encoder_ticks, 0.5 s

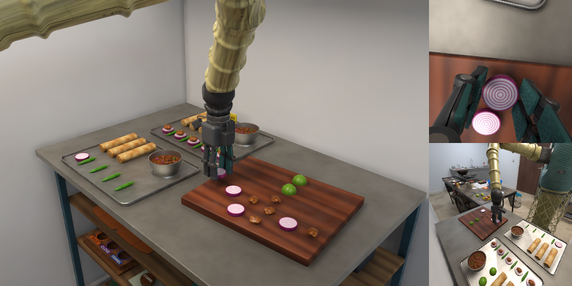R joints 110 39 31 95 -74 -44 -30, 752 -338 70, 0 0 -100, 95 -33 0, 44. Torso joints 799. Base. Camera -115 -866 639, 77 48 -43, 53 -85 0
3297,2494,2404,3134,1206,1542,1711,44,799,0,0,2048

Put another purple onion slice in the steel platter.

3322,2414,2418,3208,1187,1552,1847,43,799,0,0,2048
